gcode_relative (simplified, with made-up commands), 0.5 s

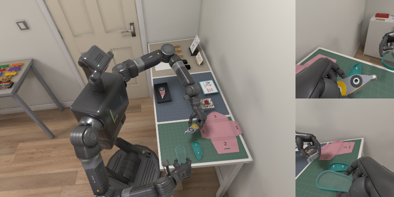R 443 -104 80, -27 75 -60, 94 34 0, 21, tips 14 24 125, 14 75 125, 6 45 63, -10 43 56, -22 42 51. L 480 105 93, -26 -50 -83, -89 45 0, 22, tips 15 -21 124, 16 -71 125, 7 -45 63, -10 -42 56, -22 -42 51. Base. Camera 500 -544 1056, -28 62 -73, 95 29 -11

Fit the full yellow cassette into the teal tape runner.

T1 G91 G1 X0.3 Y-0.3 Z-0.2 A0.0 B0.0 C0.0 S6.2
T2 G91 G1 X2.9 Y-10.1 Z-3.3 A3.1 B-1.3 C10.8 S6.8
